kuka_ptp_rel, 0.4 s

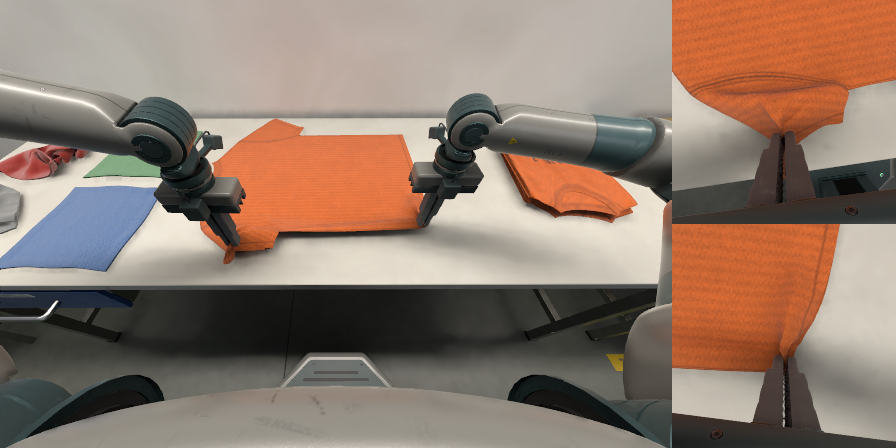R joints 90 49 -87 125 -89 92 -103, 491 -225 839, 0 0 -100, -1 -100 0, 4. L joints 121 50 -120 139 99 -72 82, 413 235 866, 0 0 -100, -1 -100 0, 4. Torso joints 570. Base. Head 0 52. Camera 129 0 1288, 61 0 -79, 0 -100 0

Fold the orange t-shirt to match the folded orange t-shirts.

R: PTP_REL {A1 1.60, A2 -1.22, A3 1.12, A4 -4.09, A5 1.90, A6 1.55, A7 -2.73}
R: GRIP(1.1)
L: PTP_REL {A1 1.97, A2 -1.74, A3 2.56, A4 -8.47, A5 6.02, A6 -3.44, A7 -7.12}
L: GRIP(3.6)
